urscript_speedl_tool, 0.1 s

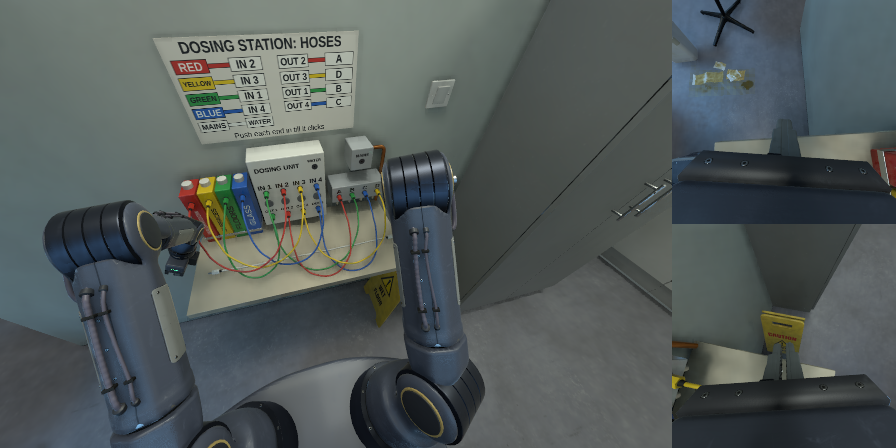R 276 568 586, 43 87 25, 50 0 -86, 6. L -514 644 385, -50 87 -6, -11 1 99, 0. Base. Camera 707, 0 73 68, 100 0 0

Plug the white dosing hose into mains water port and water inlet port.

speedl(in_tool([-0.109, -0.027, 0.191, -0.28, 0.01, 0.50]), a=5) # right
rq_move(233) # right
speedl(in_tool([-0.141, 0.021, -0.007, 0.20, 0.00, -0.33]), a=5) # left
rq_move(255) # left
set_base([0.000, 0.000, 0.00])
